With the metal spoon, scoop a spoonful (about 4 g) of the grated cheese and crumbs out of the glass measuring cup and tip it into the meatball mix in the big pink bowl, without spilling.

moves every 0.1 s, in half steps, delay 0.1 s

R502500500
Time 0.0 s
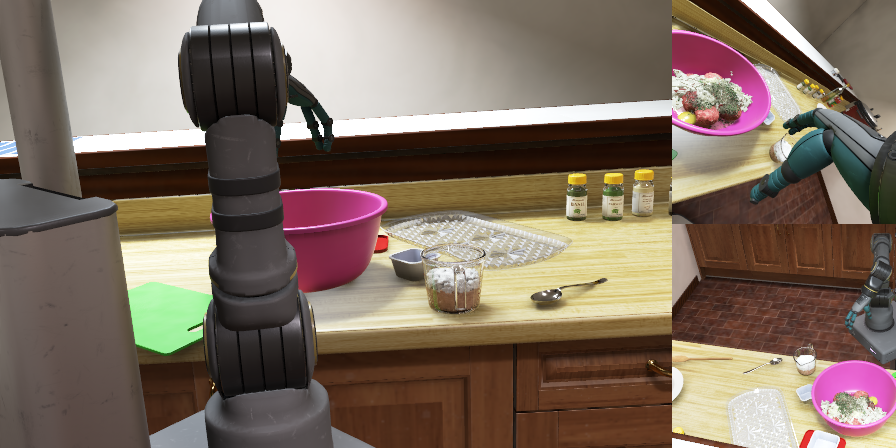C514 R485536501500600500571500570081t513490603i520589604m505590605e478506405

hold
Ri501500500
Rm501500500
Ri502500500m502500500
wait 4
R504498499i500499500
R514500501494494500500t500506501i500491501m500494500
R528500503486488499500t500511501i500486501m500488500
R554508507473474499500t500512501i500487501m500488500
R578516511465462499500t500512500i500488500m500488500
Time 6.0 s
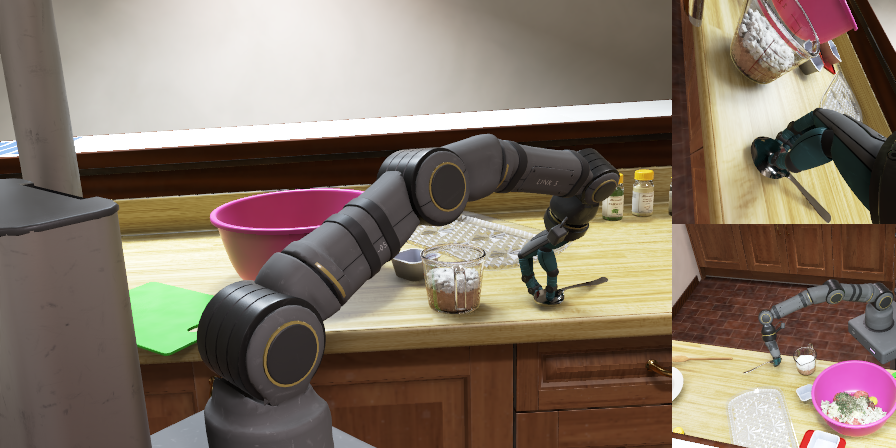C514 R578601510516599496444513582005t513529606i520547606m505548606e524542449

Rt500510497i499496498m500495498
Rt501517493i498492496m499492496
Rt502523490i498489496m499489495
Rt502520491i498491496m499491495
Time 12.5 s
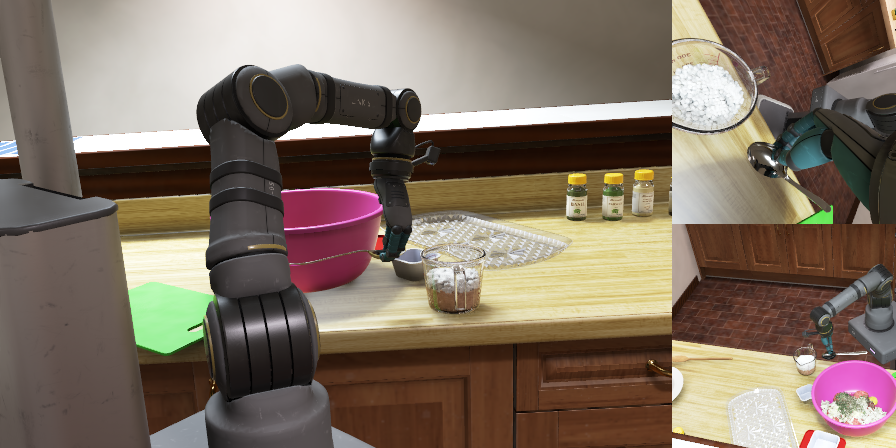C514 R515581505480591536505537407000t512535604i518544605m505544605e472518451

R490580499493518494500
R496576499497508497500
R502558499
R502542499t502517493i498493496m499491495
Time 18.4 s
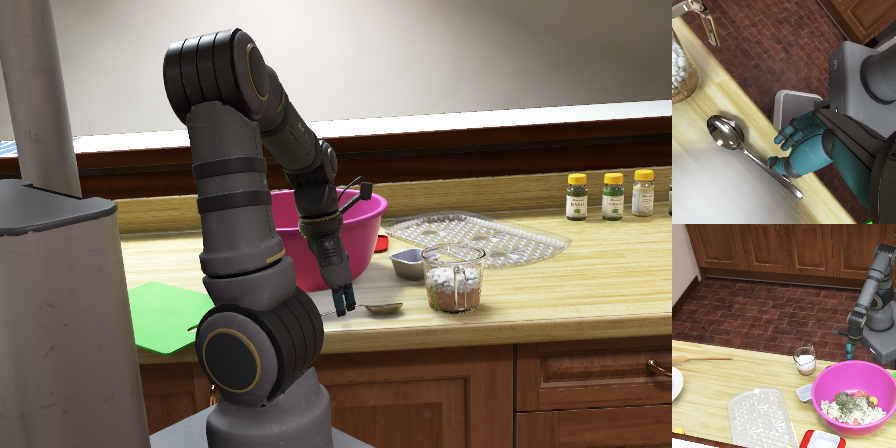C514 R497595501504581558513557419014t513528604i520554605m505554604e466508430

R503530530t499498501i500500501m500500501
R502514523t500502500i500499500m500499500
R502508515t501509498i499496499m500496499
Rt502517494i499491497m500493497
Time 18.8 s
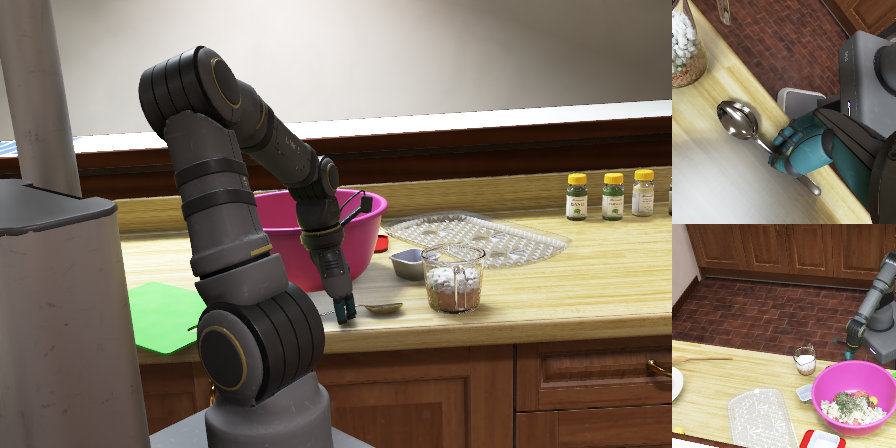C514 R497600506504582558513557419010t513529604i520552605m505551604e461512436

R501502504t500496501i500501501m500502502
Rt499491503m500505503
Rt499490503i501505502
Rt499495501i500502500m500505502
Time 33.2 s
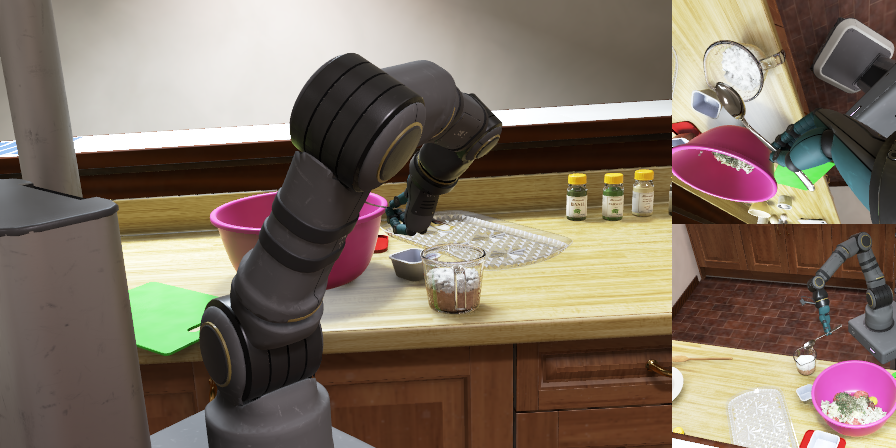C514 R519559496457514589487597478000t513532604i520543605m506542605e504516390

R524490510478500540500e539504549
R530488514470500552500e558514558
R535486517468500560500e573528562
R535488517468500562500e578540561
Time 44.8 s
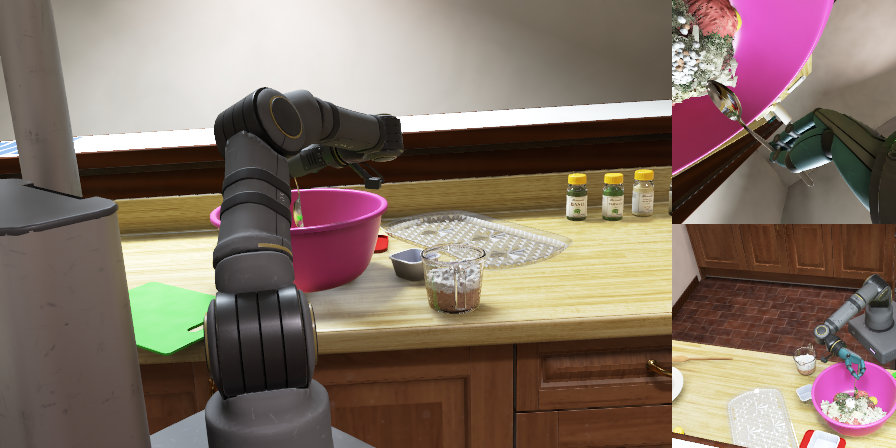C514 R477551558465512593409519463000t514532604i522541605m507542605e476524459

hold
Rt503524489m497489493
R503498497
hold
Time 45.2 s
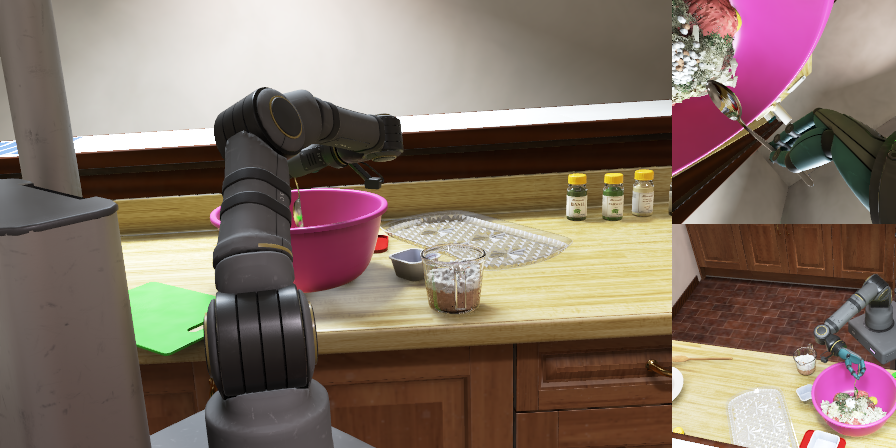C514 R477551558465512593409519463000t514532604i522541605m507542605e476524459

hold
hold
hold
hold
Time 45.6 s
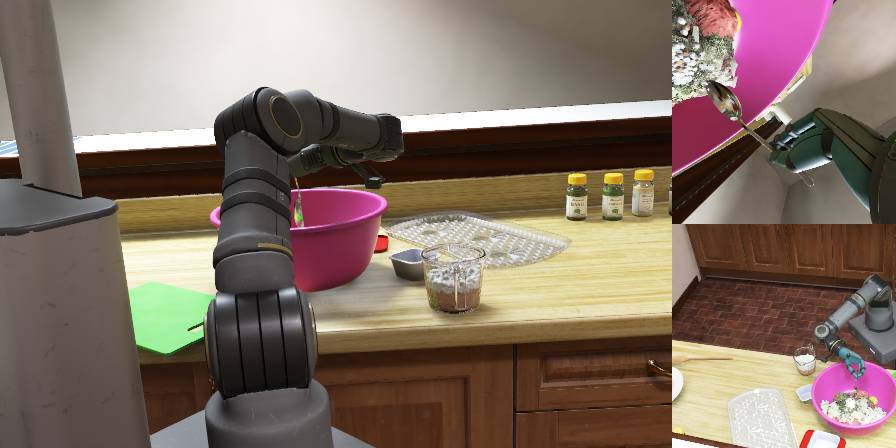C514 R477551558465512593409519463000t514532604i522541605m506542605e476524459

hold
Ri494487494
hold
hold
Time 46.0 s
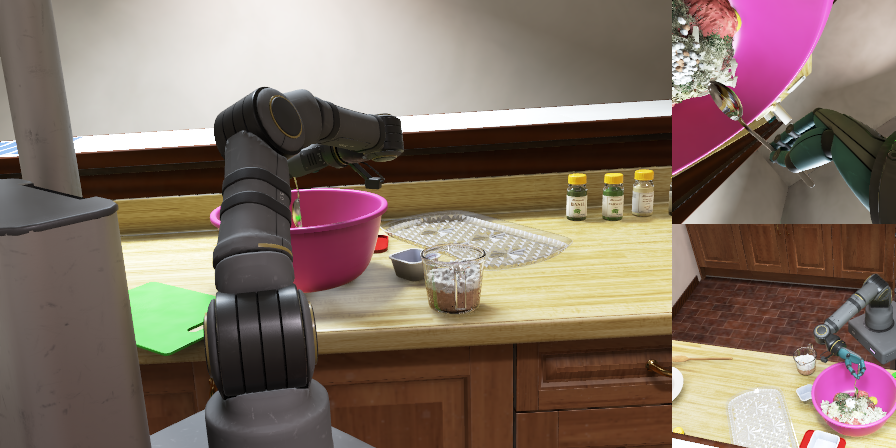C514 R477551558465512593409519463000t513533604i519542606m506542605e476524459

hold
hold
R506490491499498498500
R513478483498498493500
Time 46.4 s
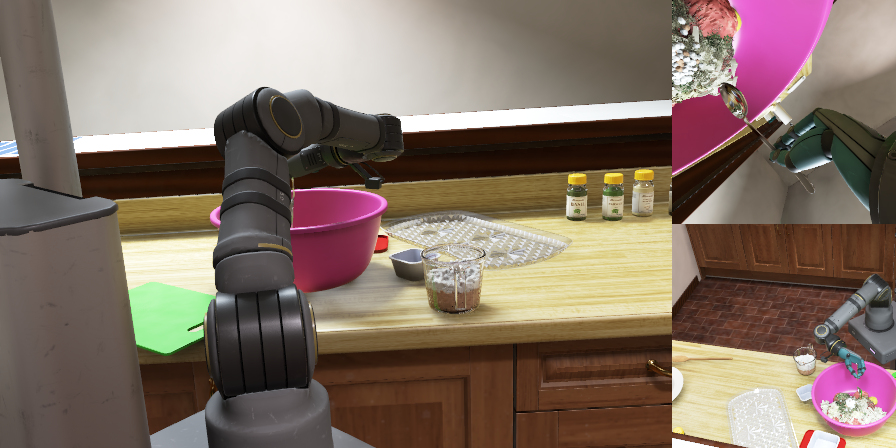C514 R477550557464513593409520462000t514533604i517543606m506541605e476524459

R525456465495496486500
R537438450491496479500
R552424433489494470500e504472466
R563422421486492464500t502523489m498490494
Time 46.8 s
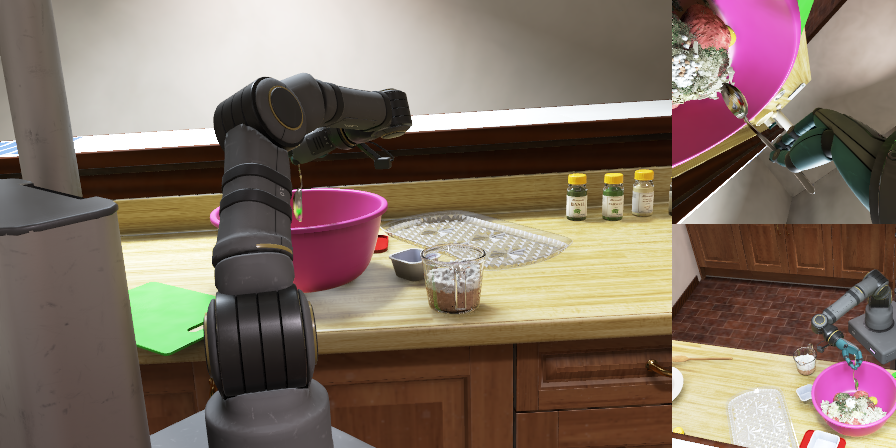C514 R483541550464521591413528459000t514533604i517543606m506541605e477519454

R573436413484490457500
R584456412483490454500
R596486413482490450500
R603510419480488450500t501522490m500490495
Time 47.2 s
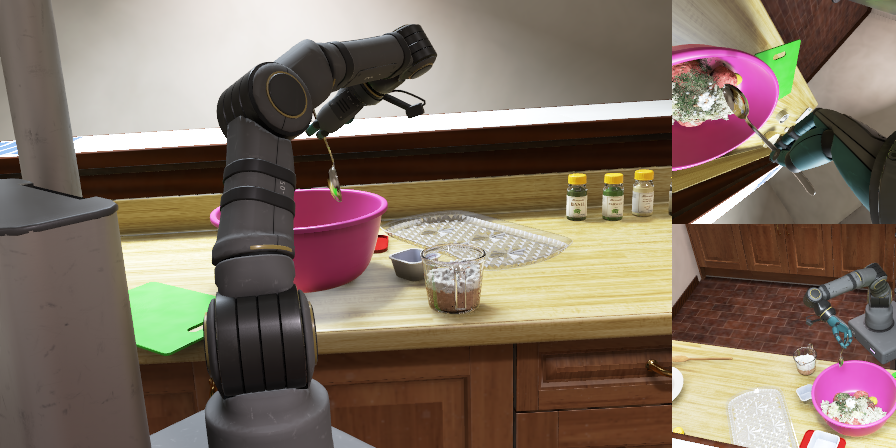C514 R497533534467539586426546451000t514533604i517543606m504541604e480516449

R609530426480488450500
R611544435480488450500
R615556444482488450500
R615564453483488452500
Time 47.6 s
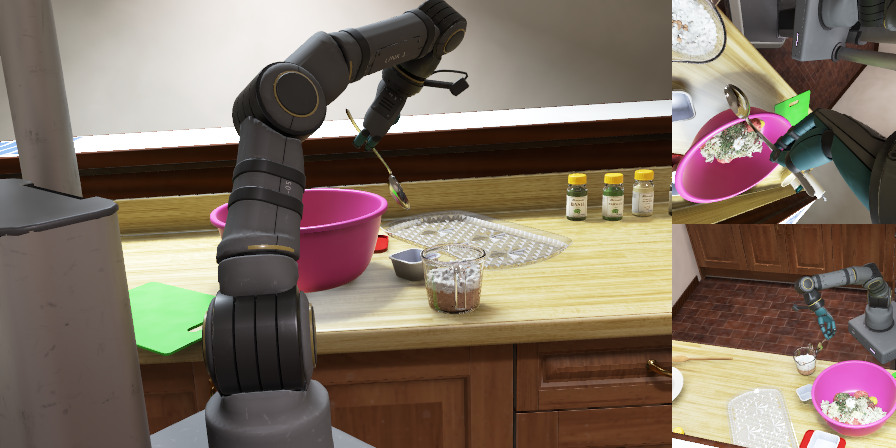C514 R516541522476557578447560440000t513533604i517543606m503540605e484517450

R615570463483490454500
R615574469484490457500t500522490
R615578479484492457500
R615582486484492459500
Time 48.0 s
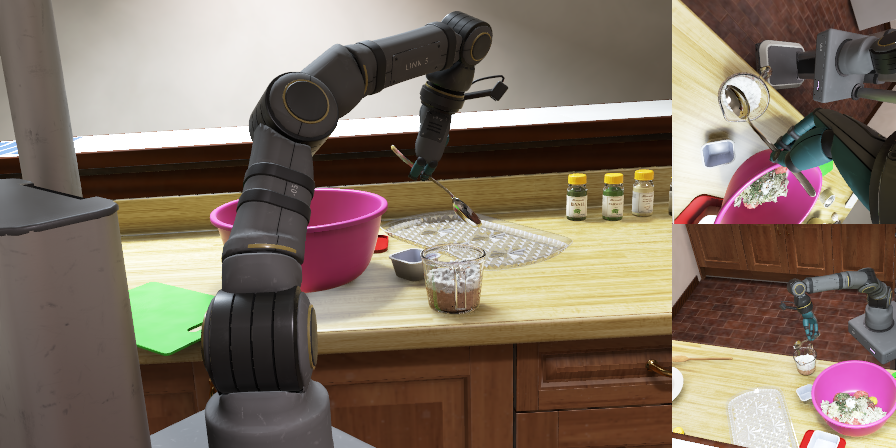C514 R537554516489569571467565432000t513533604i517543606m503540605e488521455

R615582494484492459500
R618582497485492461500
R621576504485494461500
R621572510485494461500t499522490
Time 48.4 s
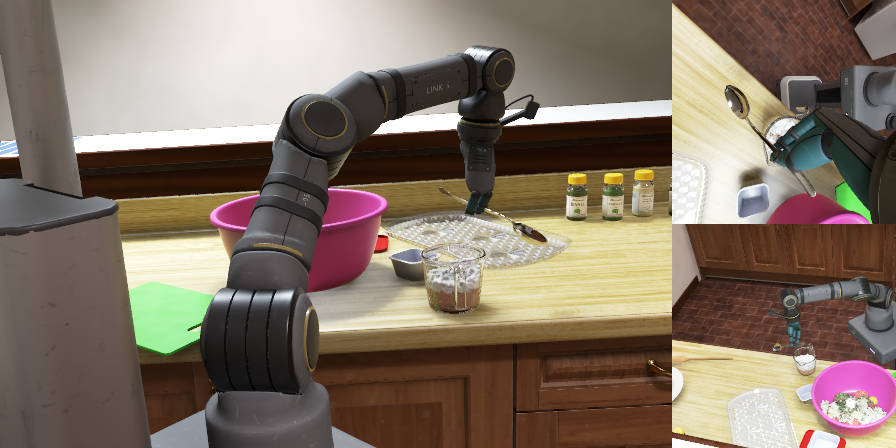C514 R558568515503577564486564424000t513533604i517543606m503540605e495530461

R618570515485496463500
R611572518486496466500
R593580515488498472500
R569586511493498480500
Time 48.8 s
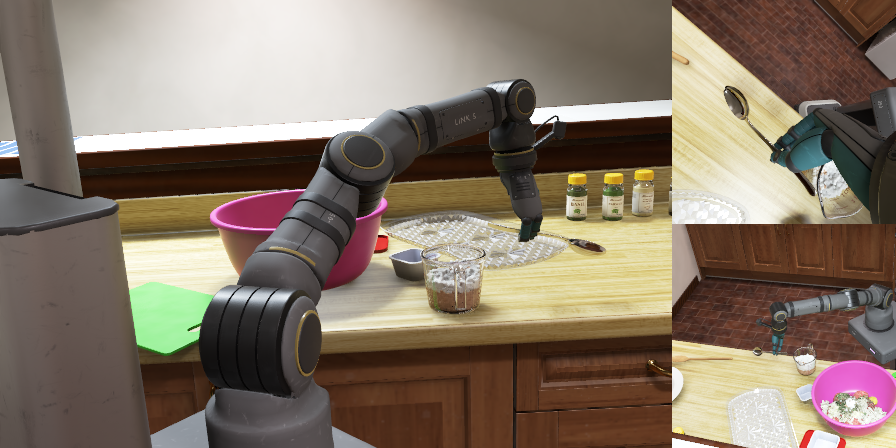C514 R578581518518580557500558418000t512533604i517543606m503541605e507543464

R541586508497498489500
R519578505500498494500t498522490
R508562502
R502546500
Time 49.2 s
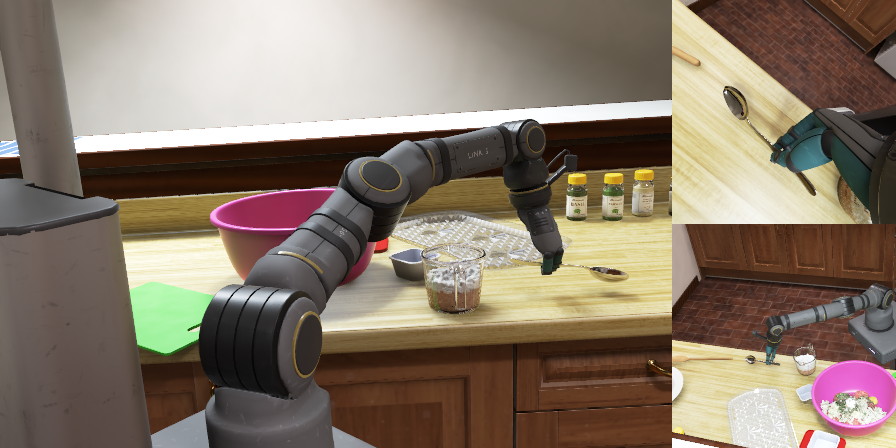C514 R583595519521580556504556417000t512533604i517543606m503541605e508549466

R500534498
R500526498
R500518498
R502512499
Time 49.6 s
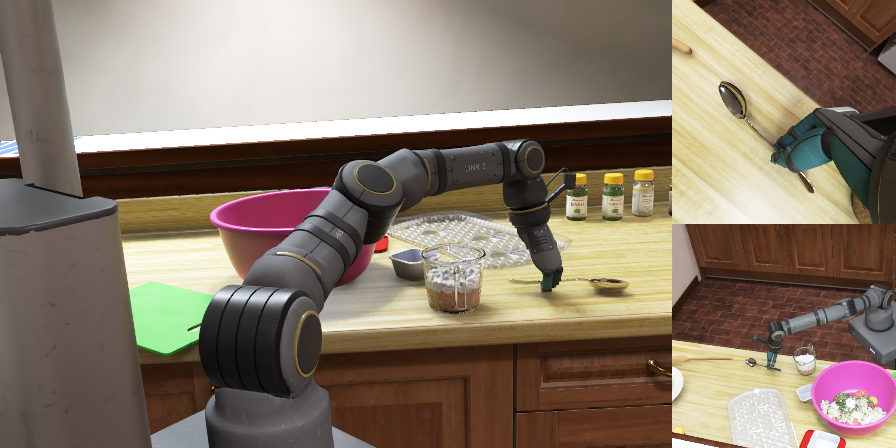C514 R583600519522580556504556417000t511532604i517542605m503541605e507550467

hold
hold
hold
Rt499517493i500489495m502491494
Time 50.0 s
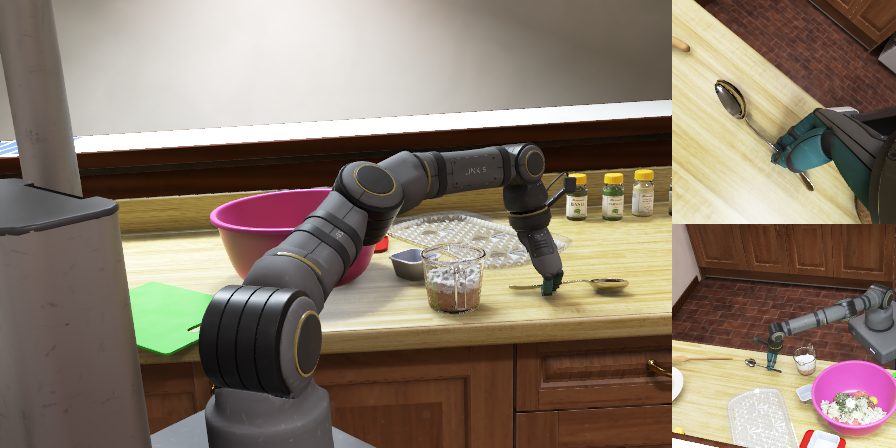C514 R583601519522580556504556417000t511532604i517542605m503541606e507550468

Rt499506498i500496498m501497498
Rt500499500i499501500m500501500
Ri498502500m501502500
Rt500499499i499502500m500502500
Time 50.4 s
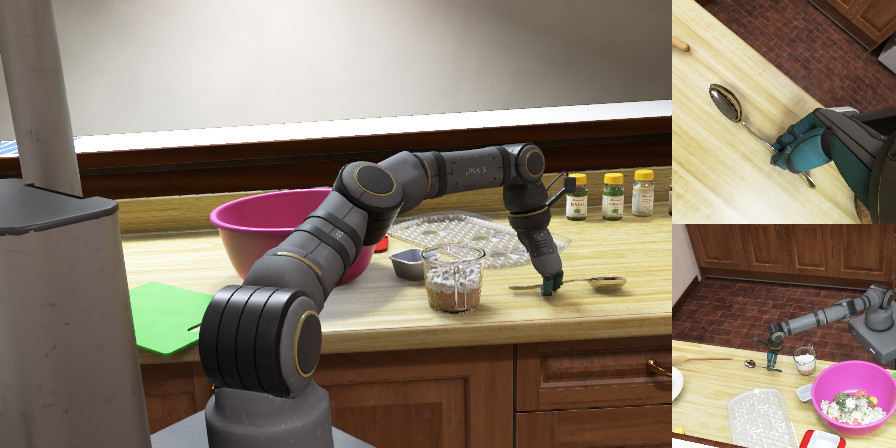C514 R583601519522580556504556417000t510530605i518543605m502542605e507550468

Rt500499499i499503500m499503500
Rt501495499i499508500m499508500
Rt502489500i500512500m499514500
Rt502489500i502513500m501519500
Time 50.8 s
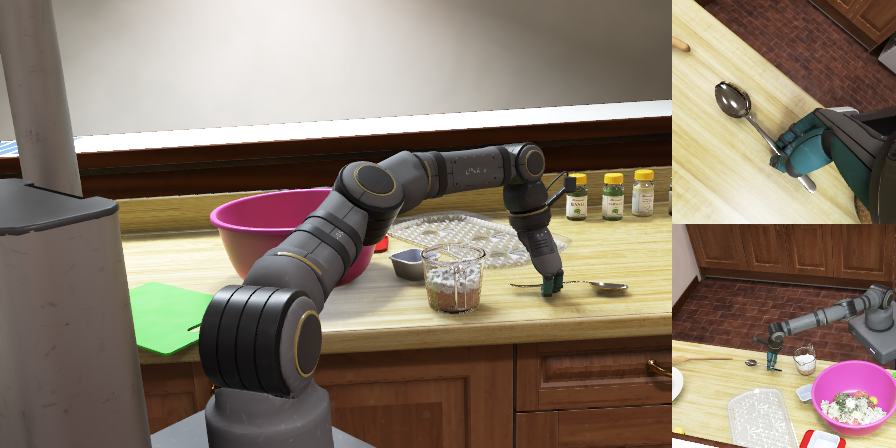C514 R583601519522580556504556417010t511525604i517550605m502545603e507550468

Rt501495500m503521501
Rt501499500i503507500m504521502
R502508499i502506500m504520503
Ri502504501m505518503
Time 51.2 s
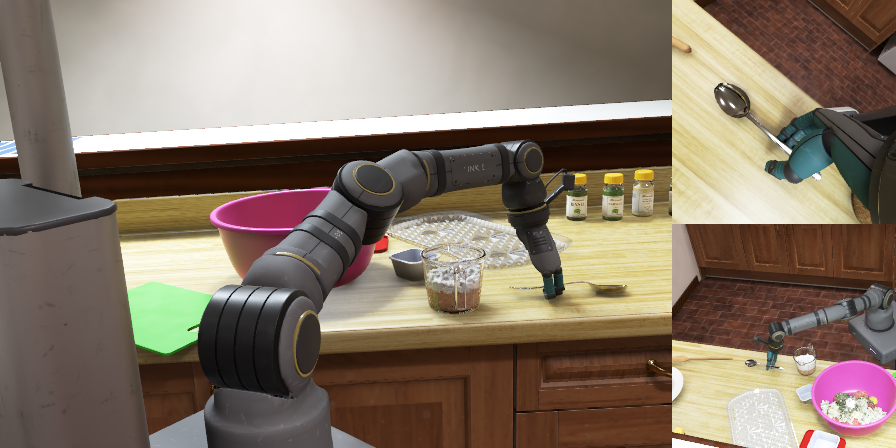C514 R583600519522580556504556417025t513519604i520559605m505555602e507550468

Ri502503501
Rm503516504
Rm503515504
R507510498m502516505
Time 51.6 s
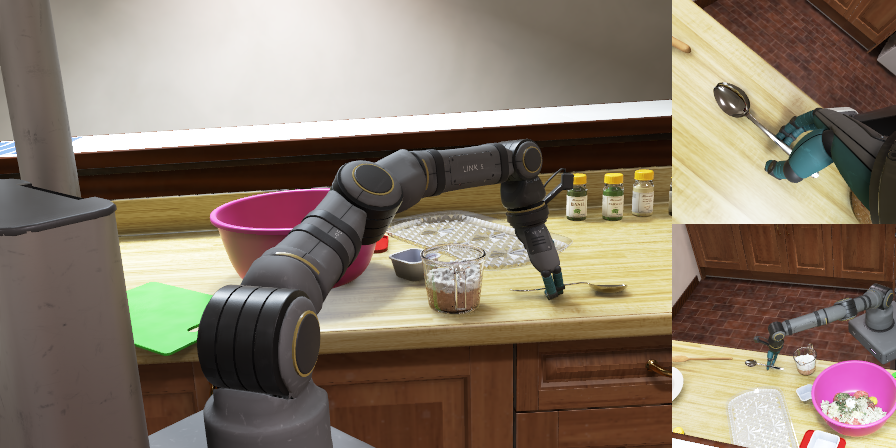C514 R582599519522580555504556417027t513520604i521559605m508558603e506550468

Ri500502501
R507510498m501516505
R507508498i499502500m501517504
Ri499502500m500517504
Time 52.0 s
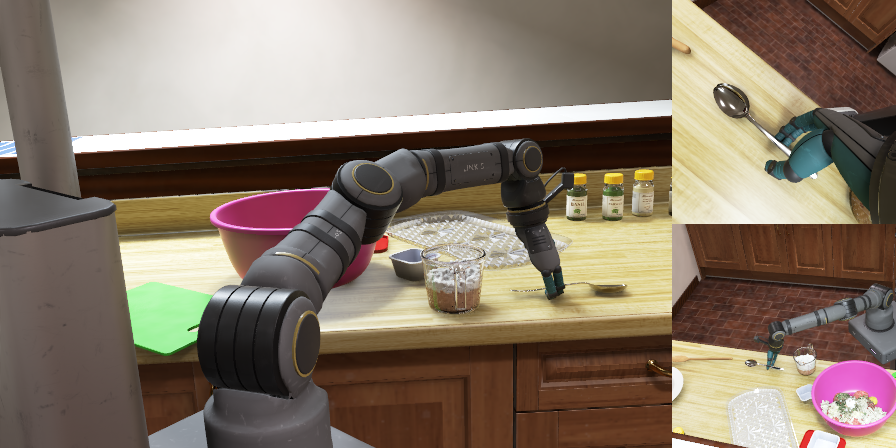C514 R582599519522580555504556417027t513520604i521560606m507558604e506549467

R505506497i499501500
R505504495m500517504e495504505
R504504493i500499500m499517504
R501506488
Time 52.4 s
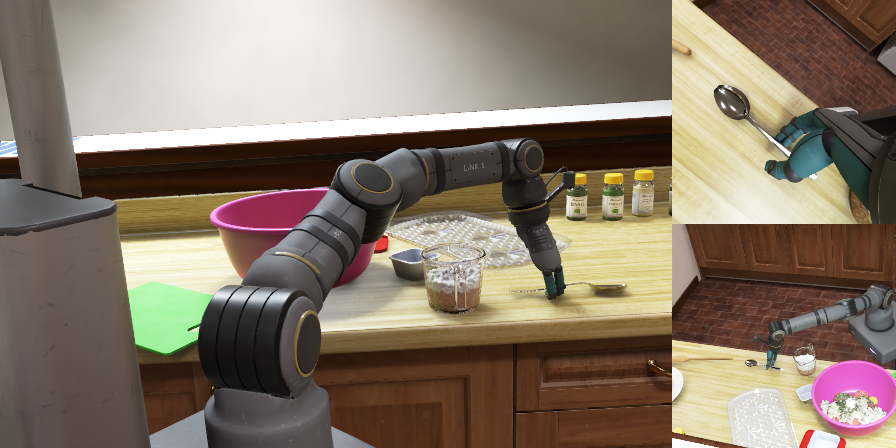C514 R583599518522580556504556417028t513520604i520561606m506559606e506550468

R499504481i500498500m499516503
R497500472m499516503
R496486468
R496468468m499514502
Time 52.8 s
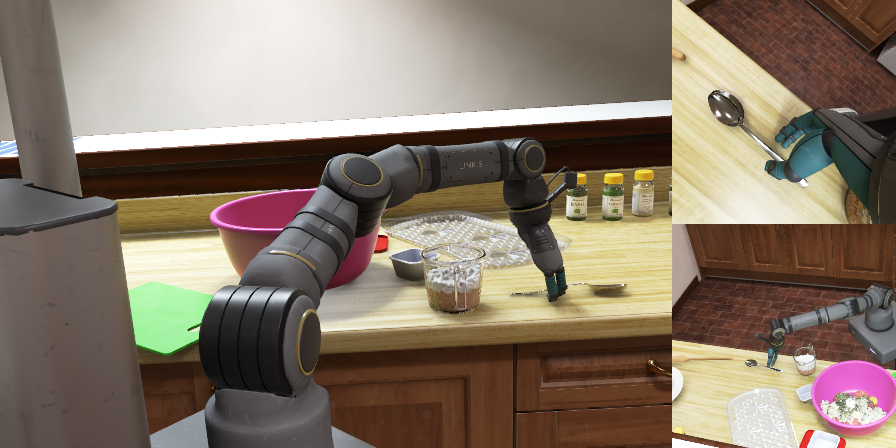C514 R582598514521580556504556417029t513520604i520559606m505564607e502546468

R497442470
R496420474m500496499
R496402476m501487498
R497392481m501487497
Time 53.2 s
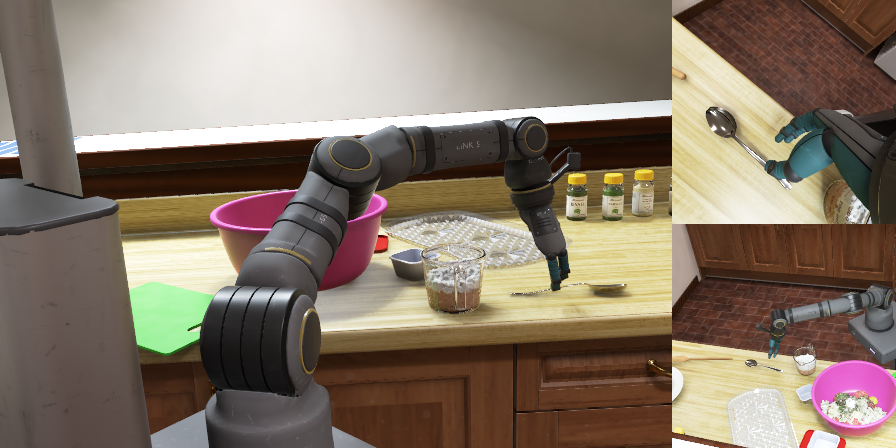C514 R581585509522580556504556417031t513520604i520559606m505568608e500539466

R498390483m501491498
R500396485m500496499
R499418487
R500444492
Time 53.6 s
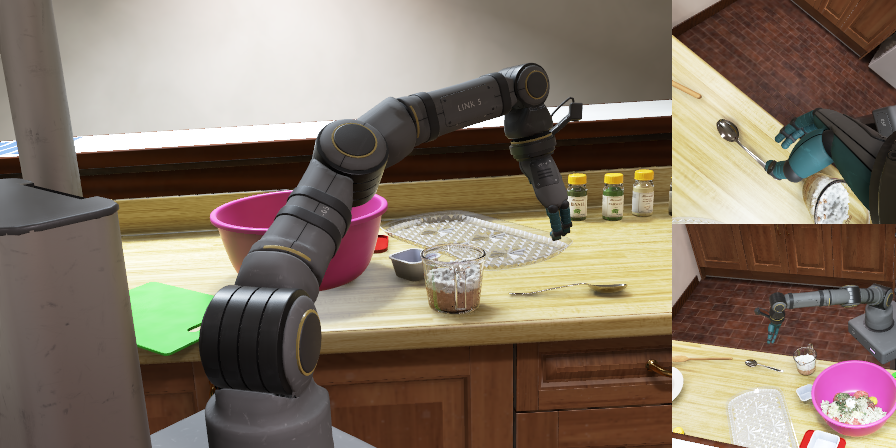C514 R581567507522580556504556417027t513520604i520559606m505559606e503535461

R501472496
R500490498
hold
hold
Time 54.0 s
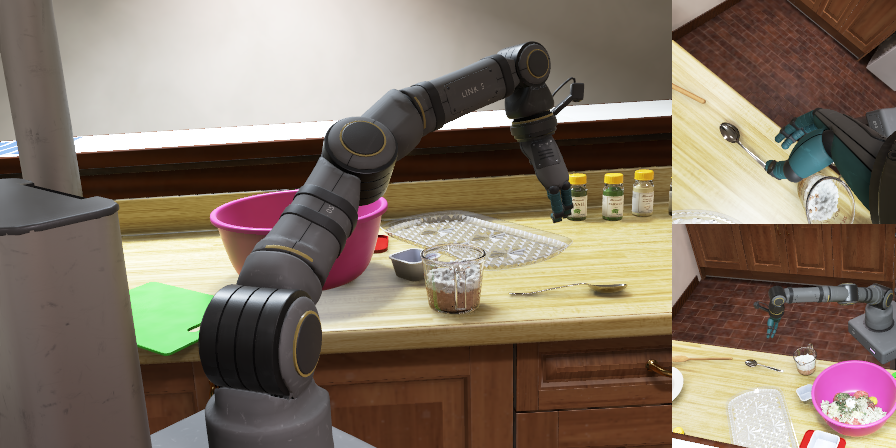C514 R581564506522580556504556417027t513520604i520559606m505559606e505535460

hold
hold
hold
hold
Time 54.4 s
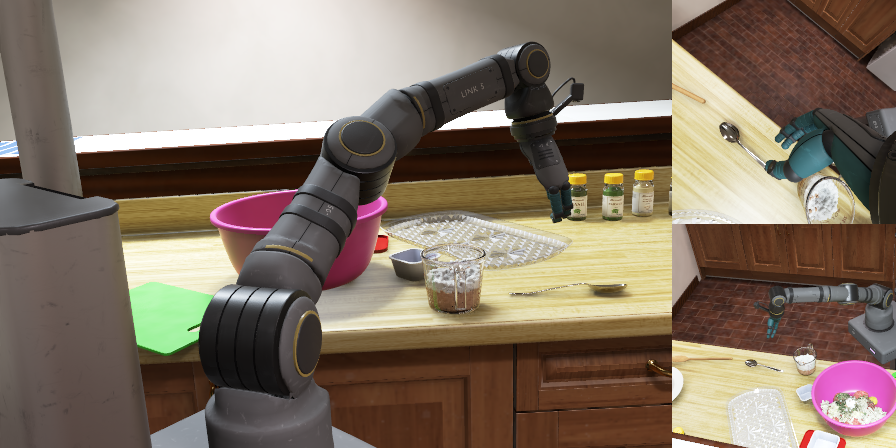C514 R581564506522580556504556417027t513520604i520559606m505559606e505535460

hold
hold
hold
hold
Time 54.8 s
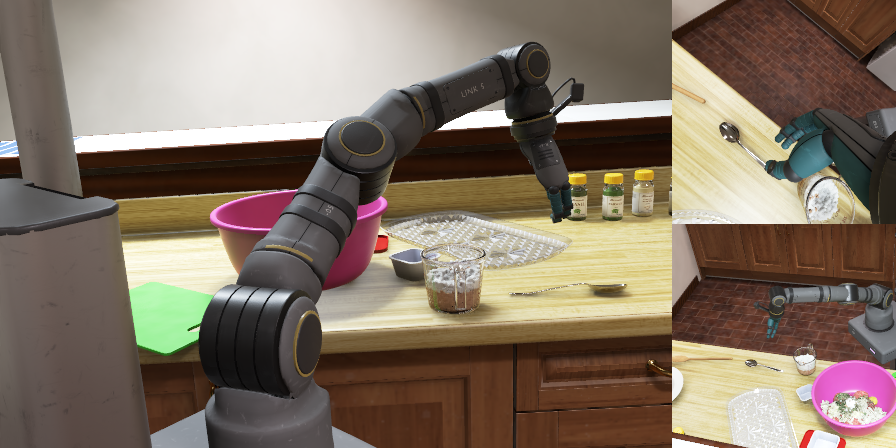C514 R581564506522580556504556417027t513520604i520559606m505559606e505535460

hold
hold
hold
hold
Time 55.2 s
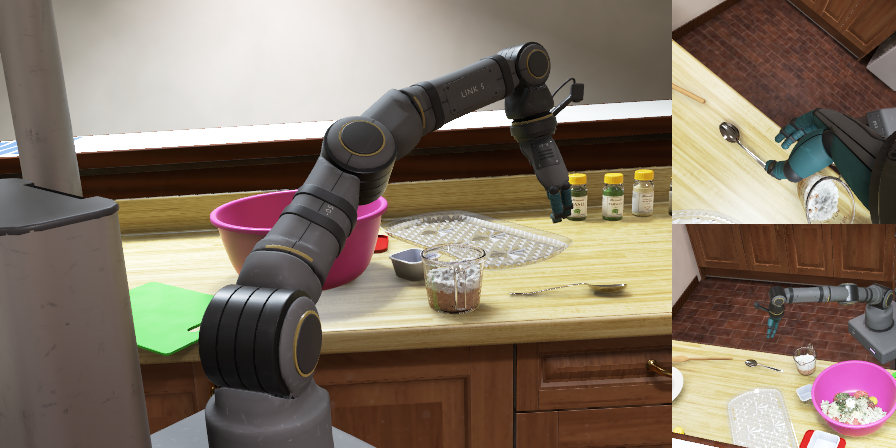C514 R581564506522580556504556417027t513520604i520559606m505559606e505535460

hold
hold
hold
hold
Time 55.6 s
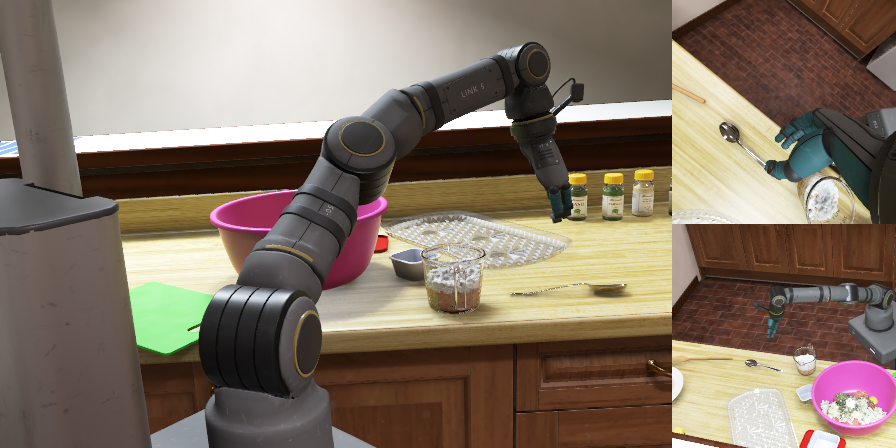C514 R581564506522580556504556417027t513520604i520559606m505559606e505535460

done
